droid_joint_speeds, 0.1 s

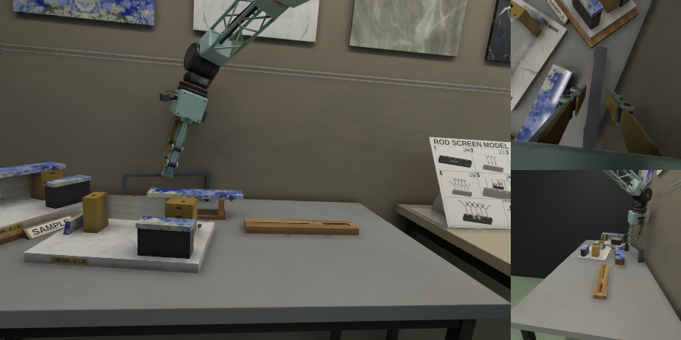R joints 52 72 44 16 55 -77, 785 -845 970, 28 1 -96, 28 -96 7, 52. Torso joints 266. Camera 627 94 1151, -12 -97 -19, -99 11 7

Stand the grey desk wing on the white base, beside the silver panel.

[0.00, 0.02, -0.04, -0.01, 0.03, 0.01, 0.71, 0.000]
